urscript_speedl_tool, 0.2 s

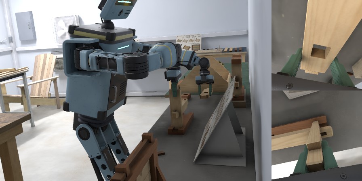R 163 361 1488, 1 100 0, -34 0 -94, 22. L 406 502 1971, -10 90 -42, 93 -6 -37, 56. Base. Camera 561, -2 22 98, 100 9 0

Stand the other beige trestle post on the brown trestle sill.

speedl(in_tool([0.000, 0.000, 0.000, 0.00, 0.00, 0.00]), a=5) # right
rq_move(232) # right
speedl(in_tool([-0.084, -0.033, 0.008, -0.29, -0.31, 1.30]), a=5) # left
rq_move(156) # left
set_base([0.000, 0.000, 0.00])
